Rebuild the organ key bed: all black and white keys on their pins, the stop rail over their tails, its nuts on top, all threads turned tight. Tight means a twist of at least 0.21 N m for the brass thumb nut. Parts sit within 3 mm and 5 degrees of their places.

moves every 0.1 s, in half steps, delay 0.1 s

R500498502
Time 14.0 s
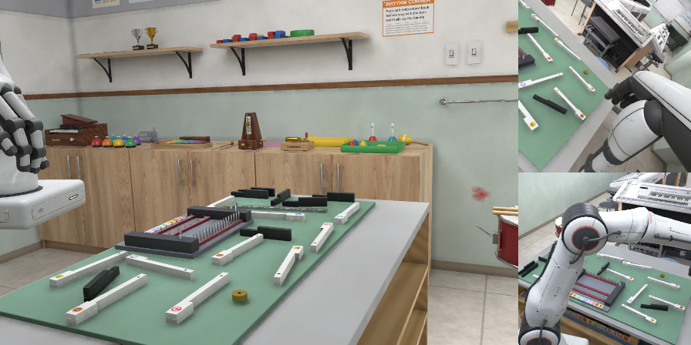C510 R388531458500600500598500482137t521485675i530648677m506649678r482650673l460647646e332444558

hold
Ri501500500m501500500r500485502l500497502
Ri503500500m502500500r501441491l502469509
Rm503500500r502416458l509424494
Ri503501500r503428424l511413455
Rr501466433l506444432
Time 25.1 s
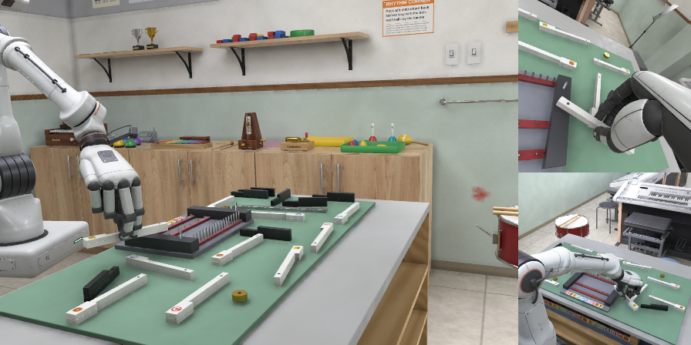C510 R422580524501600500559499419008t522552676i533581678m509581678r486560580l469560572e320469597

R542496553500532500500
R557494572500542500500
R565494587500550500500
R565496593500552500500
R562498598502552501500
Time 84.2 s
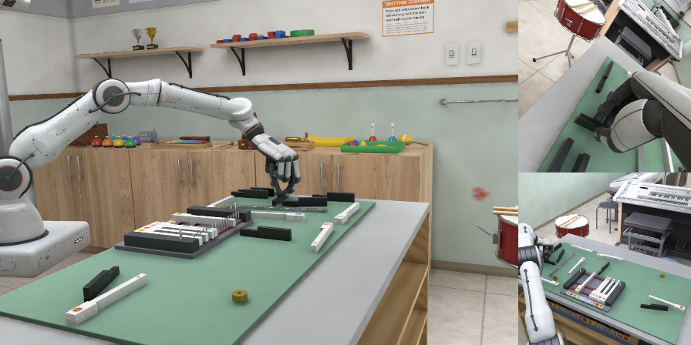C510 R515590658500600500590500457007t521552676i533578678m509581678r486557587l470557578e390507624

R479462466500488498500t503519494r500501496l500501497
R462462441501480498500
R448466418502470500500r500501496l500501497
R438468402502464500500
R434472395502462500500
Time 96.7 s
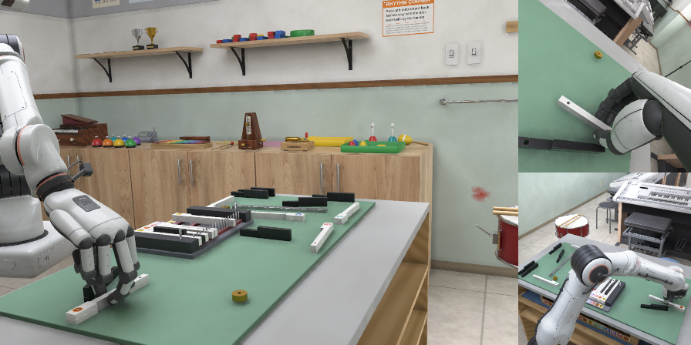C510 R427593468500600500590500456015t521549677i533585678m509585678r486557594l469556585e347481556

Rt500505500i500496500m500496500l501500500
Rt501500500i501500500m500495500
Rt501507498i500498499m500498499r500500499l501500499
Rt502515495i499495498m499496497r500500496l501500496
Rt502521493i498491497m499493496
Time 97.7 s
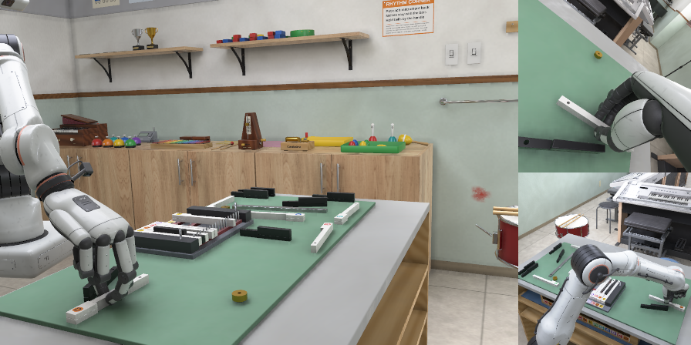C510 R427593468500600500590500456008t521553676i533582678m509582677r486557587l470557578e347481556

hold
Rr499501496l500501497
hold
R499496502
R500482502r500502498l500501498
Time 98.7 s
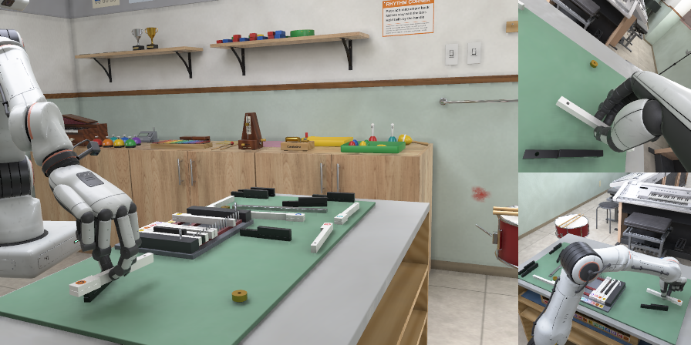C510 R429582474500600500586500449008t521553676i533582678m509582677r486560580l469559572e344477563

R521476575500528500500
R520482571500526500500
R519488567500524500500
R517492568502524500500
R517494568502524501500
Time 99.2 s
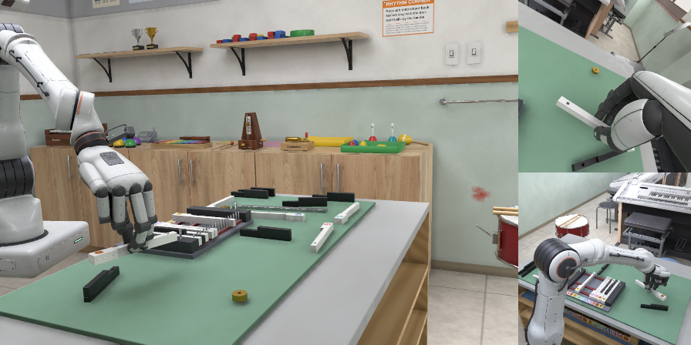C510 R434577493502600499571498430008t521553676i533582678m509582677r485561579l469559572e339472578

R517494568502524501500
R519496567502526500500
R518496570500526500500
R521496581500530500500
R526494593502534500500
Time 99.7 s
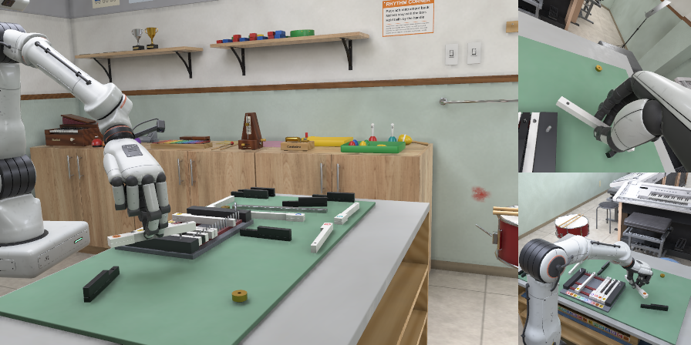C510 R439576512502600499552498415008t521553676i533582678m509582677r485561579l469559572e336470586

R529498606502540500500
R531500614500542500500
R532500620500544500500
R533500622502544500500
R533504622504544501500
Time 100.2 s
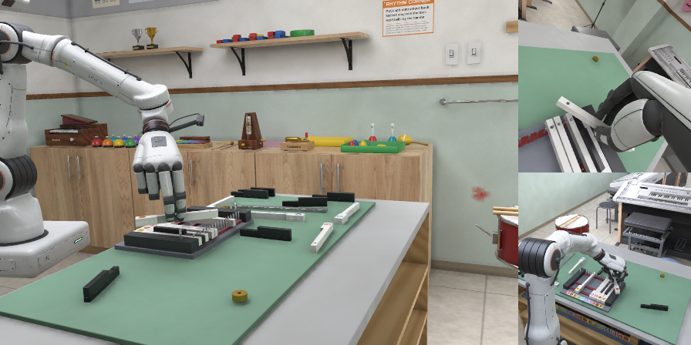C510 R447575541504600496516496401008t521553676i533582678m509582677r485561579l469559572e340471591

R533506622504544501500
R533506622502544501500
R531506622502544501500
R529510612505540503500
R524514595505534503500
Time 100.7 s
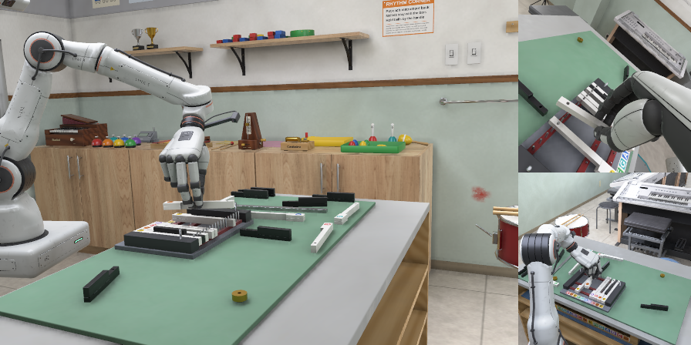C510 R456576573503600494474495403008t521553676i533582678m509582677r485561579l469559572e359477597

R517518566504524501500
R508520539504514501500
R502518516504506501500
R499510504
hold
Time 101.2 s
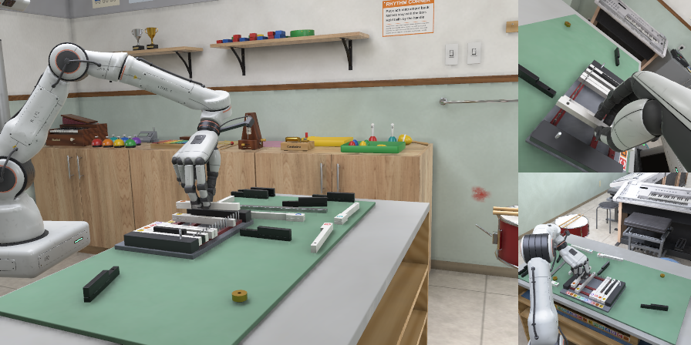C510 R460580586502600494459495409008t521553676i533582678m509582677r485561579l469559572e371484603

hold
R498498499502500500500t501518494m499491496
hold
R498498499502502500500
R497498497500504500500
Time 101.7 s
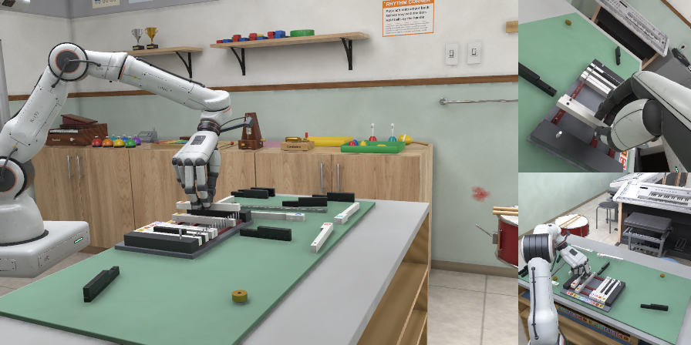C510 R460581586502600495459496409008t521553676i533582678m509582677r485561579l469559572e371484603

R499500496
R500506498
R498508499500500498500
R498510499
R498508499
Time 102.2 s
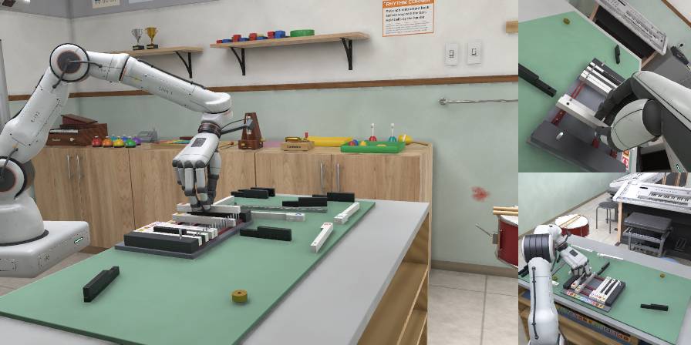C510 R460582586502600495458496409008t521553676i533582678m509582677r485561579l469559572e372484603

R498508499
R498508499
R498510499
R496510499
R496508499
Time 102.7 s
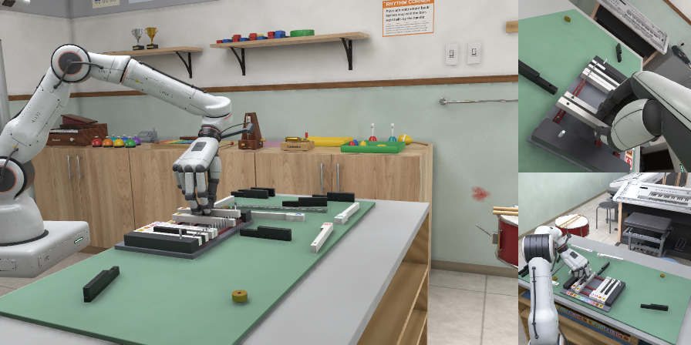C510 R460585586502600495458496409008t521553676i533582678m509582677r485561579l469559572e373485603

R498504500
hold
R498502499
hold
R498498499
hold
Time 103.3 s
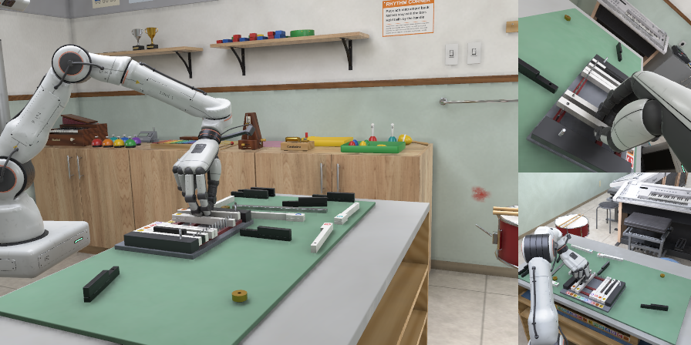C510 R460586586502600495458496410008t521553676i533582678m509581677r485561579l469559572e373485603

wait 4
R497496497500498500500
R497496495500496500500
hold
hold
R498498499
hold
Rt501514496i499494498m499494498
Rt500505498i500498499m500498499
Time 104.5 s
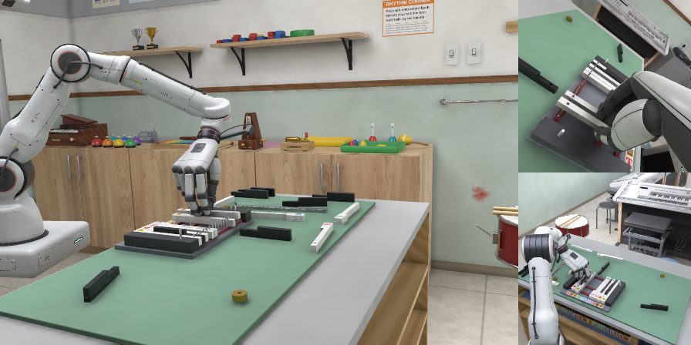C510 R459586586502600495459496409008t521553676i533582678m509581677r485561579l469559572e373484603

Rt500499500i500501500m500501500
Rt500499500i500501500
Rt500499500i500502500m500502500
Rt500499500i500503500m500503500
Rt500498499i500504500m500505500
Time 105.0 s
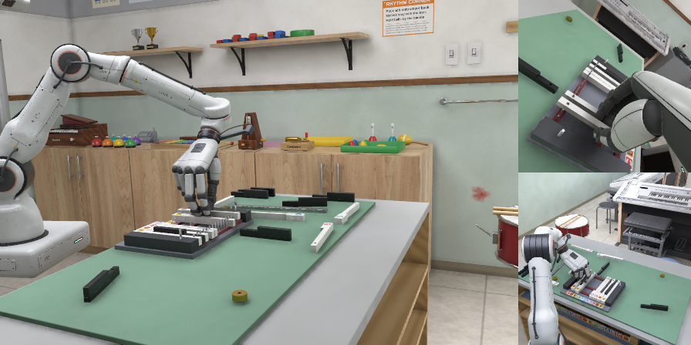C510 R459586586502600495459496409011t521550677i533583678m509582677r485561579l469559572e373484603

Rt500498499i500504500m500506500
Ri500505500m500506501
Rt500499500i500504501r501500500l499500500
R497498497i500504501m501506502
R497494495m501506503
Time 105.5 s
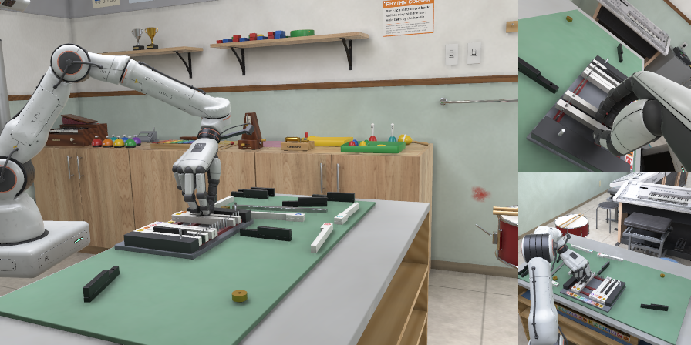C510 R460586586502600495459496409016t521548676i533586677m509584676r485561579l468559572e372484603

R497488495
R497478495i501503501
R497470497m500501501r499500500l501500500
R496476499t500499500i500498500m500497499r499500504l501500503
Ri500497500r499498505l502497507
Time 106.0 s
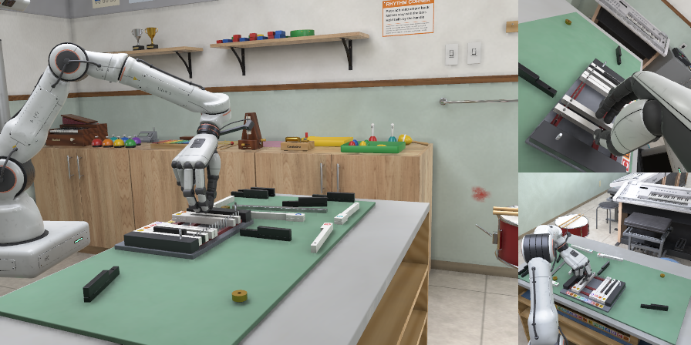C510 R459581585502600495459496409021t521547676i534589678m510590678r486561579l468559572e371483603

R498500500t501499501r500497510l502496507
Rm499499500l501499505
Rr500501505l500501504
Rr500500503l500501504
R497498497r500500503l500500502
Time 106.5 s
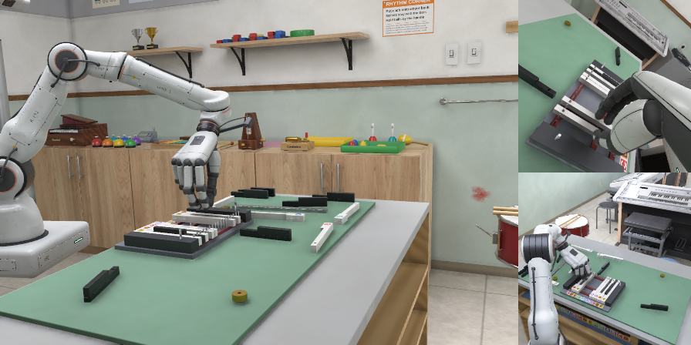C510 R459581585502600495459496409019t521546677i534586678m509587678r486558590l469557580e371483603

R497498495r500498503l501499502
Rr500499502
hold
Rl501499501
hold
R501490498500496500500t500495500i500505500m500505500
R511476495500490500500t500491500i500509500m500508500
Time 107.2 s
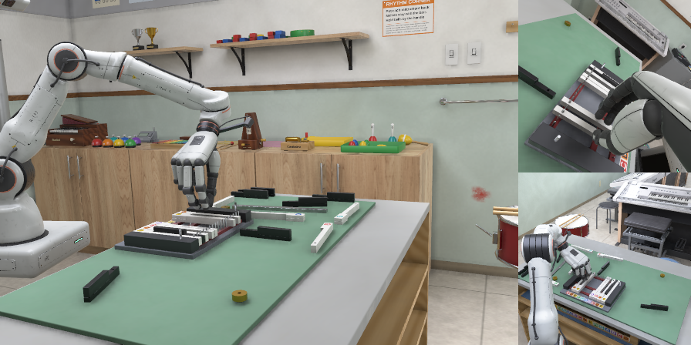C510 R459581585502600495459496409019t521546677i534586678m509587678r486557594l470555584e371483603

R535470483502478500500i500508500
R562478468502460500500
R585490454502446501500
R598498446500436500500
R605500442501432498500
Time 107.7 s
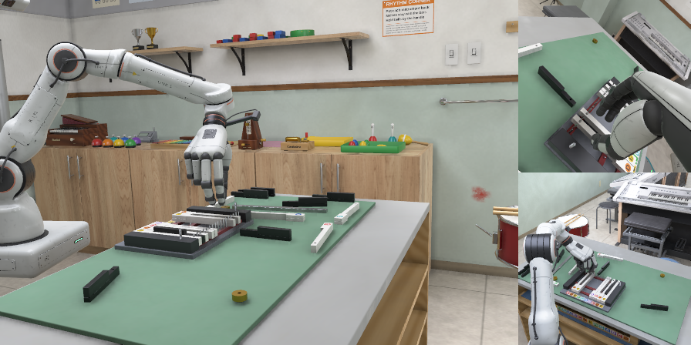C510 R472576579502600497487497401036t521538677i534595678m509595678r486557594l470555584e372484601

R607500444501430498500
R609500441501430498500
R608500444501432496500
R606500444501434496500
R600500448501436496500
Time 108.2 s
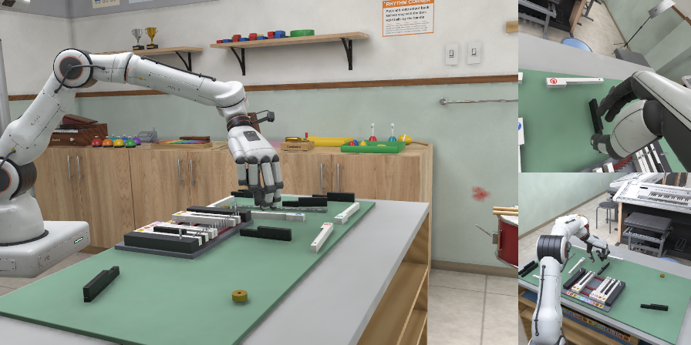C510 R501577564500600500549500413036t521538677i534595678m509595678r486557594l470555584e380489593

R592498450501440496500
R587498451499444494500
R581498455500450494500
R569498462501458496500
R554498470501466496500
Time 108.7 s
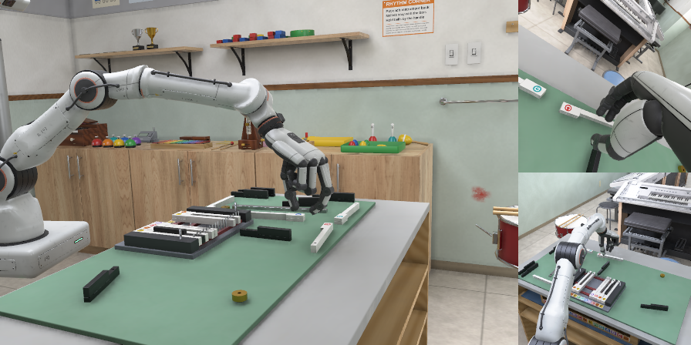C510 R526578552498600500587502451036t521538677i534595678m509595678r486557594l470555584e394505581

R533498483501480496500
hold
R500496500501500496500
hold
hold
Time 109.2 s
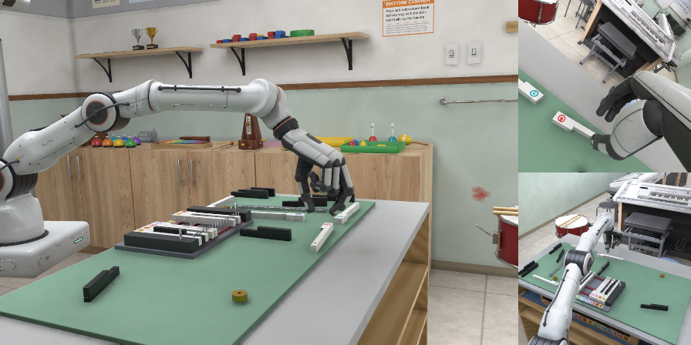C510 R534578548499600500594501466036t521538677i534595678m509595678r486557594l470555584e400516577

hold
hold
R498520500t500507500i500495500m500495500
R498546500
R498562500t500507500i500494500
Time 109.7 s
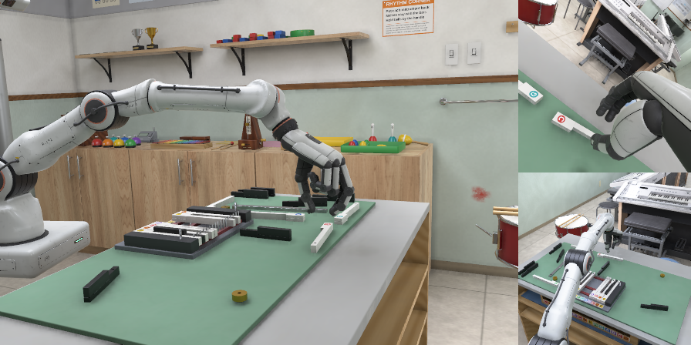C510 R534579548500600500594500466035t521539677i534594678m509594678r486557594l470555584e400516577

R498560500t500506500i500494500m500495500
R498544500500500498500t500505500i500494500
R498526499t500505500i500494500m500495500
R498508499t500505500i500494500m500495500
Rt500505500i500494500m500495500
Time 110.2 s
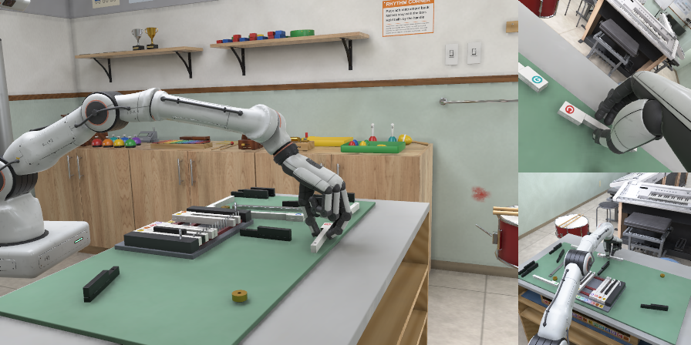C510 R534593548500600500594500466016t522549677i534585678m509586678r486557594l470555584e400517576

R498498500t500503500i500494500m500495500
Rt500500499i500499499m500495500
Rt500509497i499495498m500497498r500500499l500500499
Rt501518494i498493497m500495497r500500496l500501497
Rt502525492i498490497m500493496l501501496
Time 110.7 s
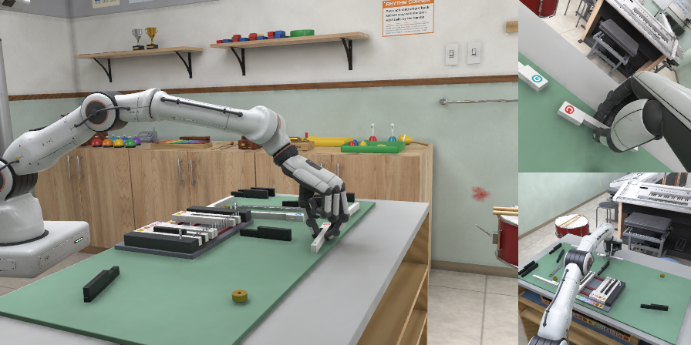C510 R534594548500600500594500466010t521550677i534580678m509581678r486557594l470555584e400516577

Rt502523492r500500496l501501496
Rt502521493i498489496m499492496r500500496l501501496
Rr500500496
Rm499491496r500501496l501501497
Rr500501496l500501497
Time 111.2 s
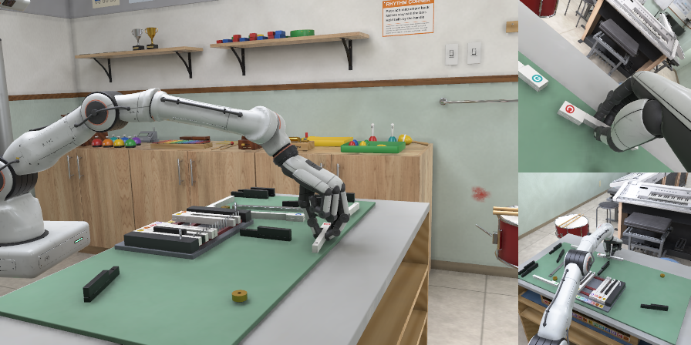C510 R534594548500600500594500466008t521552677i534580678m509582678r486557587l470557578e400516577

R498494500
R494482501500498500500t503521493r500501496l500501497
R487468505500494500500
R465458517500482500500
R440456534500468500500r499502498l500501498
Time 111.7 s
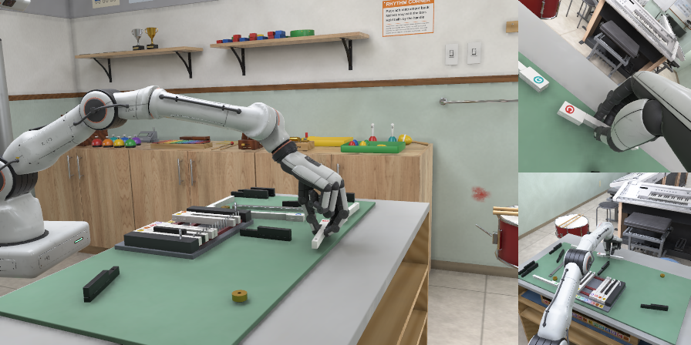C510 R533590548500600500595500468008t521552677i534580678m509582678r486558582l469559574e399514577

R420456549500454498500
R403462558500446500500
R399468559500444500500r500502499
R400470560500444500500
R398472563500442502500
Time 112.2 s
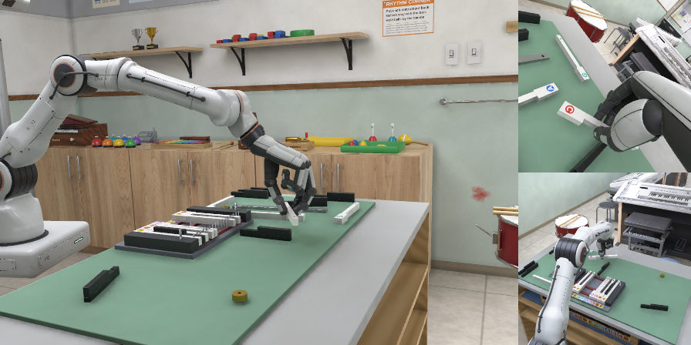C510 R512580561502600498599498510008t521552677i534580678m509582678r486560580l469560572e380491579

R394474564503440503500
R391476565503438503500
R389478565502436501500
R389482567502436501500
R391490567503438503500
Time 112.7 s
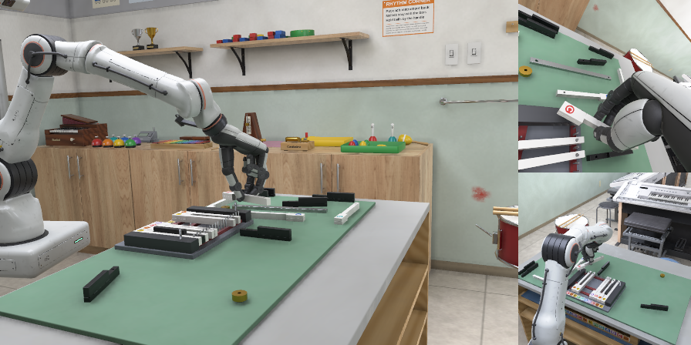C510 R484574579505600498579497562008t521552677i534580678m509582678r486561579l469560572e362479583

R407508557503446505500
R432530540503460505500
R460540522503476505500
R482536511
R495524503503498503500
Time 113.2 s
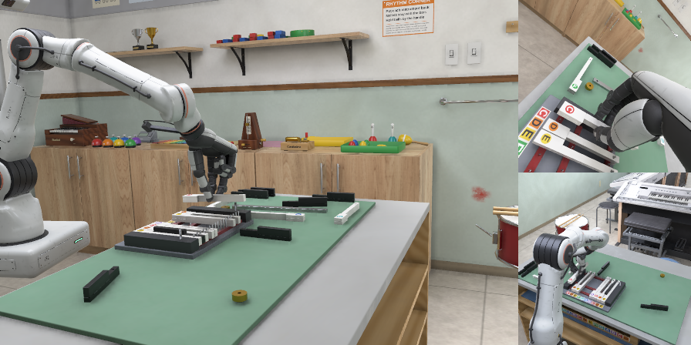C510 R463577592506600500547497588008t521552677i534580678m509582678r486561579l469560572e356476585

hold
hold
hold
R498498499
hold
R495498497
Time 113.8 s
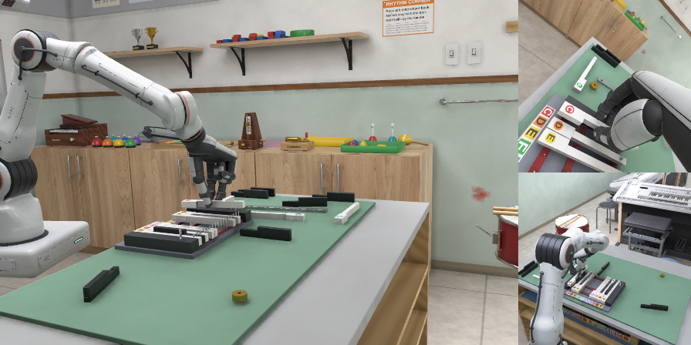C510 R462581592504600502546497589008t521552677i534580678m509582678r486561579l469560572e357476584

R495502497502502500500
R498506499
R498508500500500500500
R498510500
R498510500
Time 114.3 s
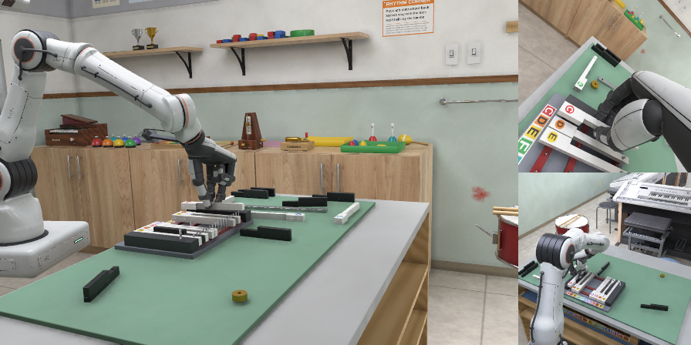C510 R462582592504600502546496589008t521552677i534580678m509582678r486561579l469560572e358477584

R498508500
R498508499
R498508499
R498498500t504521493
R498498499
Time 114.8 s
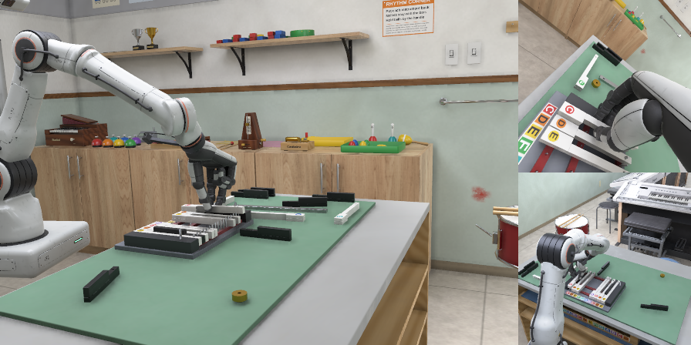C510 R462584592504600503546496588007t521552677i534580678m509582678r486561579l469560572e359477584

hold
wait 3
Rt504519494i498490497
Rt502508498i499496499m500496499
Rt500499500i500501500m500501500
Rt500499500
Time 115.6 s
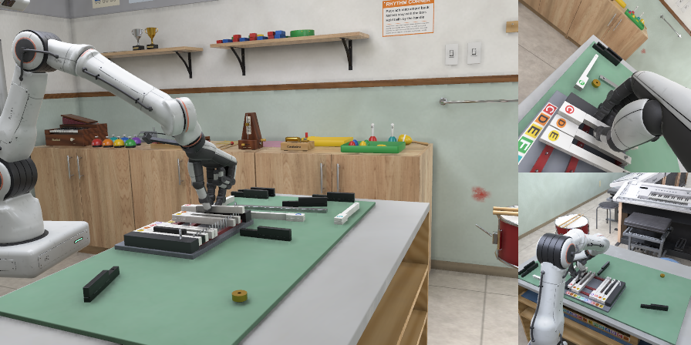C510 R462584592504600502546496589008t522552677i534580678m509582678r486561579l469560572e359477584

Rt500499500i500502500m500502500
Rt500499500i500503500m500502500
Rt500496500i500504500m500504500
Rt500495500i500506500m500504500r500498506l501498505
Rm500502500r500498505l500498505
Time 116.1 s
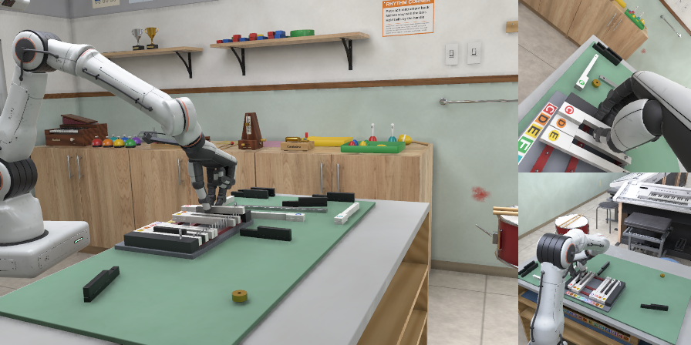C510 R462584592504600502546496589013t521550677i534584678m509585678r486561579l469560572e359477584

Rt500495500i500502500r500497509l501497508
Rt500495500r500499506l500499505
R498494499t500495500i500499500r500500505l500500504
R498490500r500500503l500500502
R498480500t500499500r500500503l501500502
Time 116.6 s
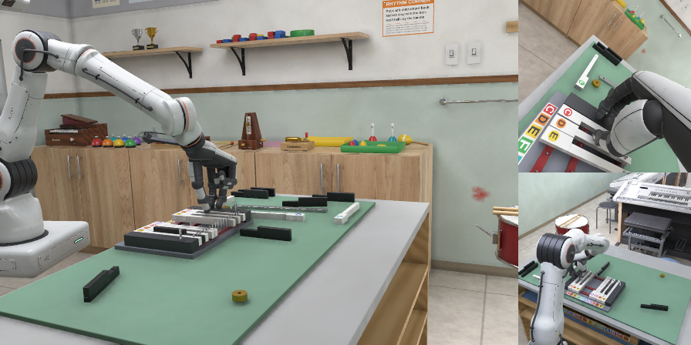C510 R462584592504600502546496589021t521545676i534587678m509587678r486558589l469557581e358477584

R498470500t500502500l501500502
R500474500r500499502l501500502
R498488500r500499502l500499502
hold
hold
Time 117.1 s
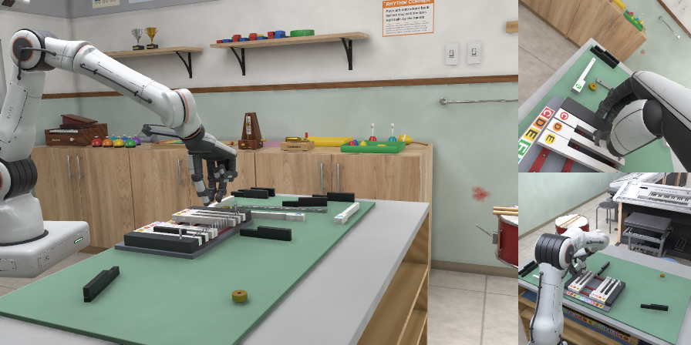C510 R462579592504600502546496589020t521546676i534587678m509587678r486557593l469556584e357476585

R495484489500502500500t500499501i500502500m500502500
R490470476500508500500t500493501i500507500m500507500l501500500
R477472450500516500500t500492500i499508500m500508500
R467484426500524502500
R460492407500530502500i500502500
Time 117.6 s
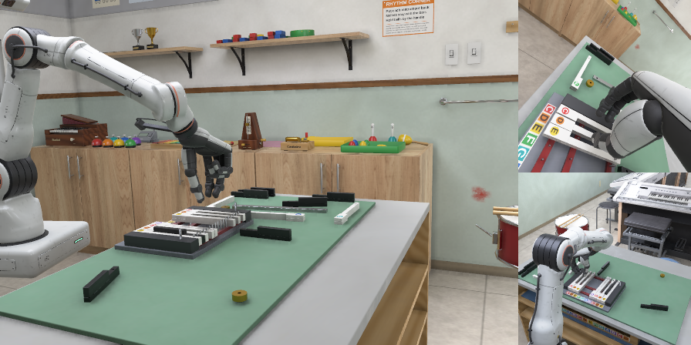C510 R459575584504600502554496584034t521539677i534594678m509594678r486557594l470556584e353475584

R456496398500532502500
R455498394499534502500
R455500394497534503500
R455500394499534502500
R455500394499534502500
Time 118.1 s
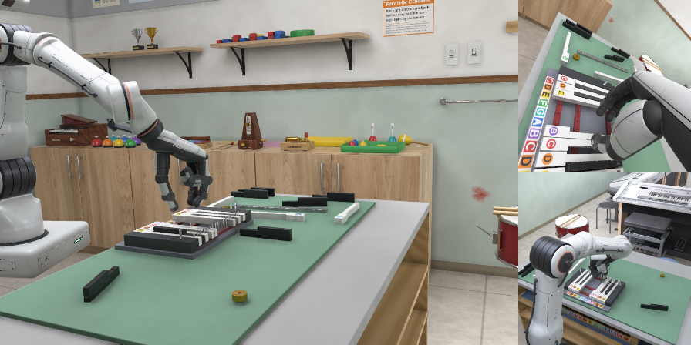C510 R447574556504600501577496563036t521538676i534595678m509595678r486557594l470556584e343472582

R456502393497534503500
R455502394497534503500
R454502392499534502500
R456500393499534502500
R456502393497534503500
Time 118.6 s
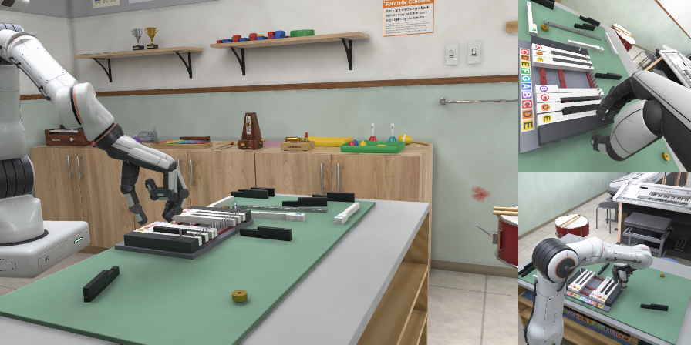C510 R436575527503600501593497535036t521538676i534595678m509595678r486557594l470556584e339472579

R455502394497534503500
R455502394499534502500
R456500393499534502500
R458500401499532502500
R463500410497528503500
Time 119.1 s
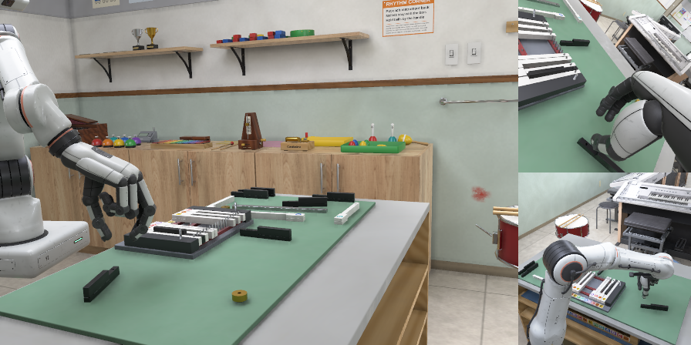C510 R424575499501600501600499504036t521538676i534595678m509595678r486557594l470556584e338473573

R471500427497524503500
R478500448499518502500
R489498472
hold
R500498502496500501500
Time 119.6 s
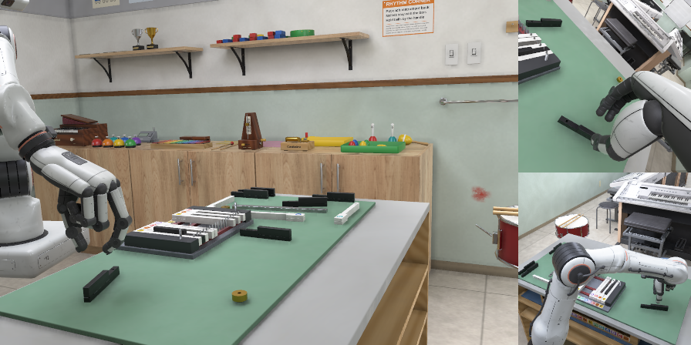C510 R418575484500600501599500488036t521538676i534595678m509595678r486557594l470556584e338475567

R500498502
hold
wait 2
R500500502
R501500504
hold
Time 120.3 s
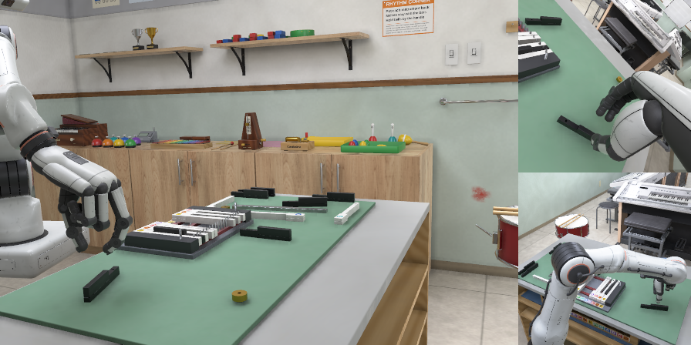C510 R418575484500600500599500488036t521538676i534595678m509595678r486557594l470556584e338474568

hold
hold
R499520502t500505500i500494500m500495500
R499544502
R500560502t500505500i500494500m500495500
R500558500500500498500t500504500i500494500m500494500
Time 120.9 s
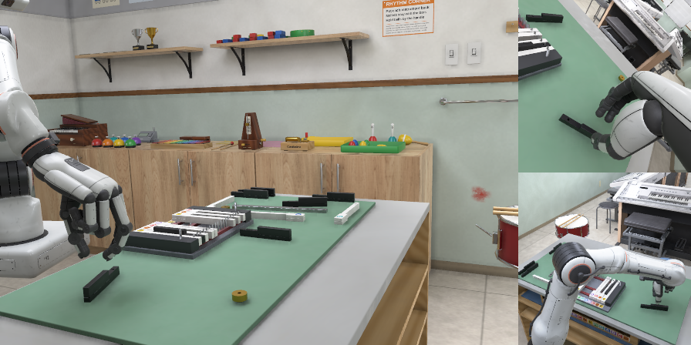C510 R418580484500600500599500488029t521541676i534591678m509592678r486557594l470556584e339475566

R498546500t500503500i500494500m500495500
R498526500t500503500i500494500m500494500
R499510502t500504500i500493500m500494500
Rt500504500i500494500m500494500
Rt500504500i500493499m500494499
